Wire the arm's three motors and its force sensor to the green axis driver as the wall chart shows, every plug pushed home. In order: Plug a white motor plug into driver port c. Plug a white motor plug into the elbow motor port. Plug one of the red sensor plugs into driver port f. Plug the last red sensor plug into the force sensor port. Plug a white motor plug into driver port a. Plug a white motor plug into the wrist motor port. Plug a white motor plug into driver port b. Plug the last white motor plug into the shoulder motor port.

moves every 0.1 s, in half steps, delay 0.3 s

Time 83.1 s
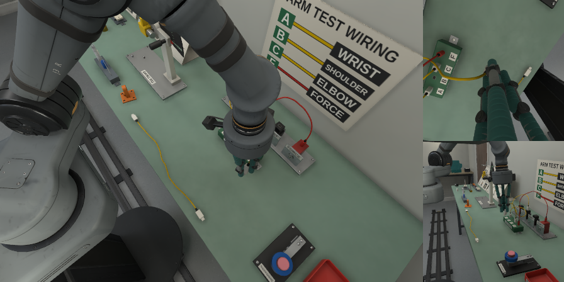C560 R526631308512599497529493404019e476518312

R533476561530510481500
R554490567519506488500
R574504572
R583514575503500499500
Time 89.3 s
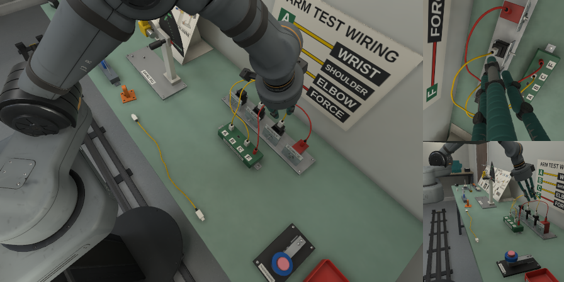C560 R555623350534590527519522404028e483525322

R416472509502520530500
R399494520503526537500
R392502526504530540500
R388506525505530544500
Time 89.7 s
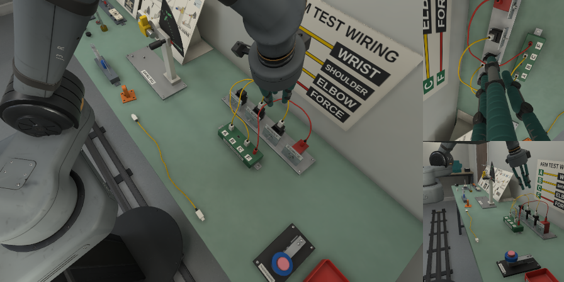C560 R544607348528592526511524404028e472514319

R391510524506528543500
R394520523504528542500
R394534521504528542500
R394544521506528543500
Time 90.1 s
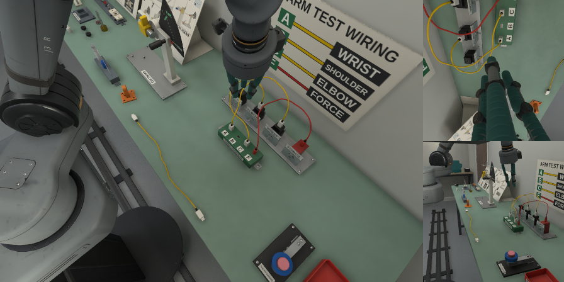C560 R521607353506596526483527405028e466510321

R399546520506528541500
R399546518504528540500
R400544516504526540500
R399544518504526540500e513528505
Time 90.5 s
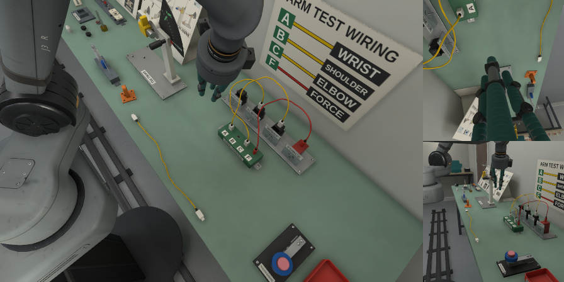C560 R499615357483594531456521413028e465511322

R401544519504528540500
R403544520505528538532
R406548518505528538500
R411554521505526538500
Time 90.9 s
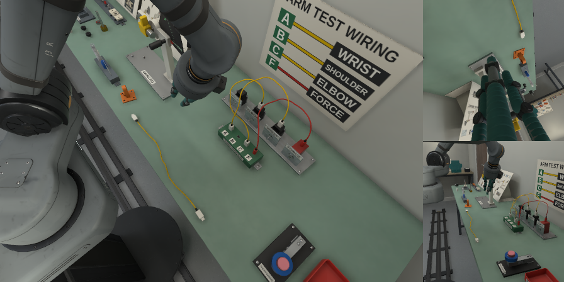C560 R478624361464585539435507424028e467515323

R416562525504528540500
R422566527504528540500
R424568527504528540500
R426568526503528537500
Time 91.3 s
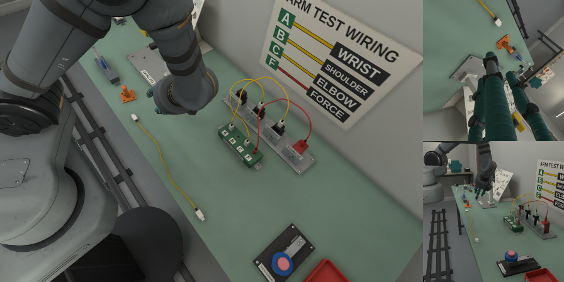C560 R457635366450571551421488439049e474525324

R426570526504528536500
R439568520504524529500
R461562513503516520500
R480550508500508511500
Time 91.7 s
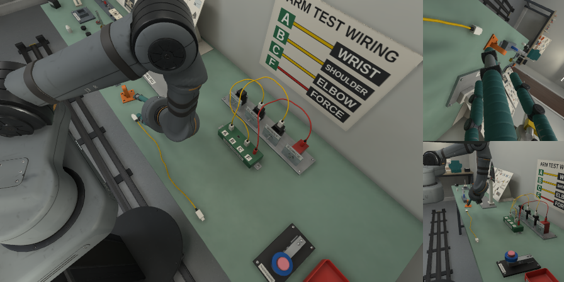C560 R441650371444553564417465456060e485548325

R492530504
R498512499
R500504500
hold
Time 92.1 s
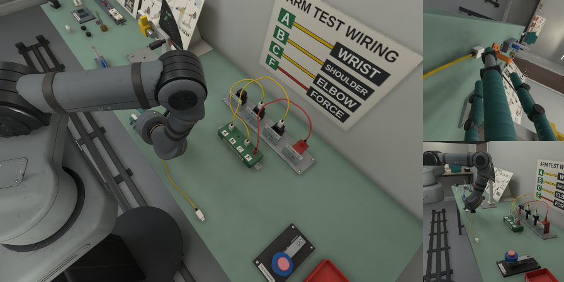C560 R433662374444543571419454463060e489572324

hold
hold
R497502497500502500466
R491506495
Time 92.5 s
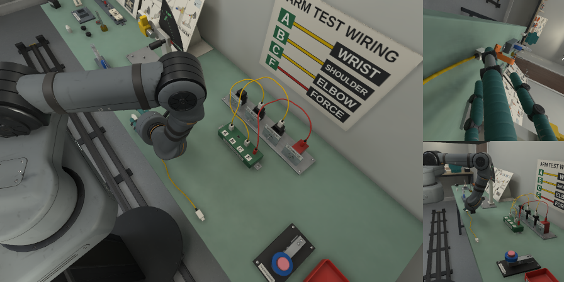C560 R433663374444544570419455464060e489573325

R484514492
R481524489
R486528493
R492526497500500500500
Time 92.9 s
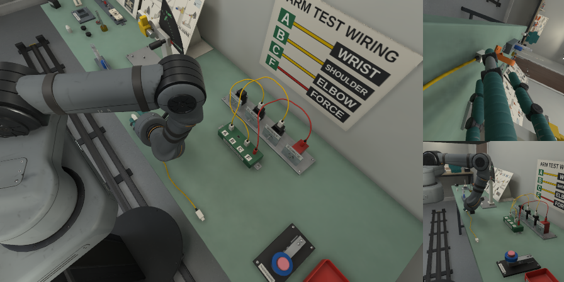C560 R432664373445544571418455464051e488574324

R497520501
R499510502
hold
hold
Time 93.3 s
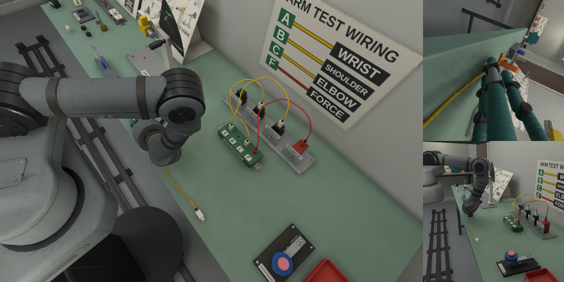C560 R429669372445544571418455464026e488580322

R502506501498500499490
R502506501498500499490
R501506503499500497490
R501504503501500498490
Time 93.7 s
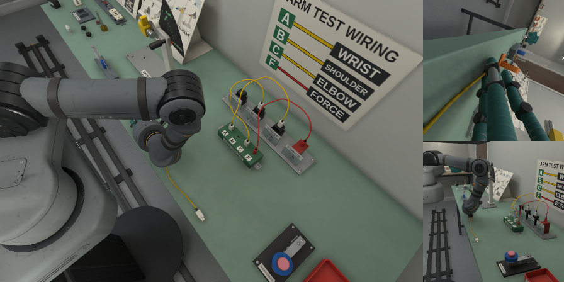C560 R429669372444543571419454464026e488581322

R501504503501500498490
R501504503498500499490
R501498503
R501490503
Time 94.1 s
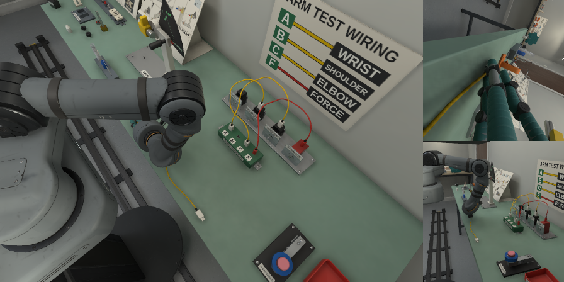C560 R429670372444543571419455464019e488581322

R500476500
R500464500
R500468500e490470498
R500484500502500501500
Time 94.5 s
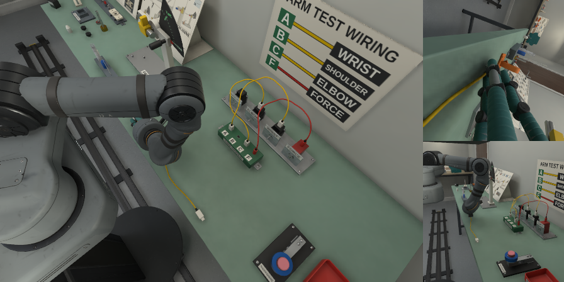C560 R429668372445544570418455464019e488580323

R498496499
R500500500
hold
R503498499501498498500
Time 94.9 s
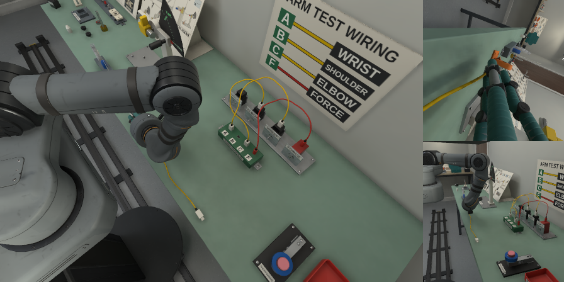C560 R429663372445544571418455464019e487574322

R510494497500496494500
R523486489497488484500
R541474481496478471500
R555464473496472460500
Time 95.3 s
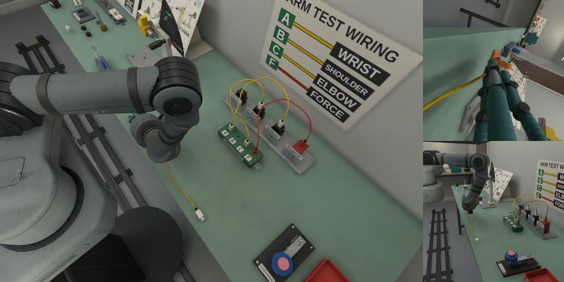C560 R430663372445544571418456463019e487574322

R562460472495468456500
R562458470493466455500
R566458471493466455500
R569464470494466453500
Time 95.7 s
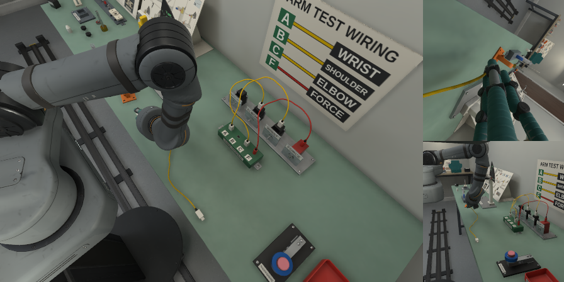C560 R438658368446557562416471453019e485557324

R572474467493466455500
R579482465493466455500
R583488467494466453500
R583490465494466453500
